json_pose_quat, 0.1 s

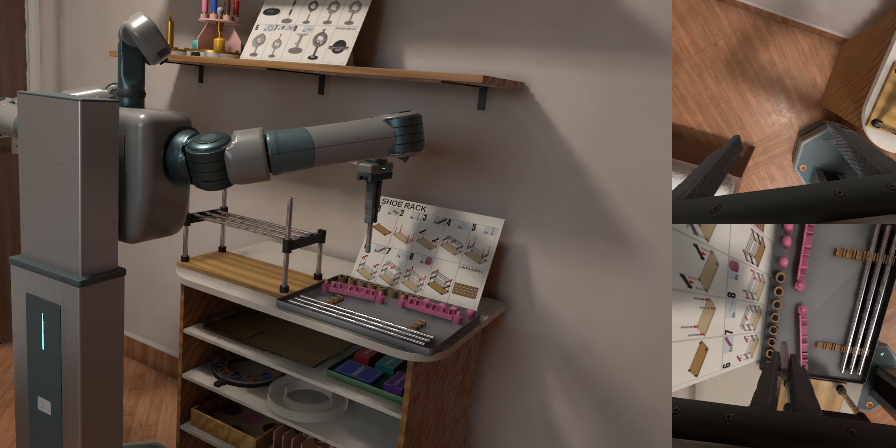R 623 -370 234, 0 0 -100, -100 5 0, 15. L 419 481 261, 0 0 -100, 39 -92 0, 128. Base. Camera -956 -1132 602, 85 47 -22, 50 -86 8
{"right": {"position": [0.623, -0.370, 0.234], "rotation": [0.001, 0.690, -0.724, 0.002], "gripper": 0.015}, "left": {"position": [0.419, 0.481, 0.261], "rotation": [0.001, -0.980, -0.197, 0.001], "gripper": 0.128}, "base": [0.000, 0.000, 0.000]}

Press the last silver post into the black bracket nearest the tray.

{"right": {"position": [0.611, -0.306, 0.264], "rotation": [0.001, 0.690, -0.724, -0.001], "gripper": 0.000}, "left": {"position": [0.419, 0.481, 0.260], "rotation": [0.000, -0.980, -0.198, 0.001]}}
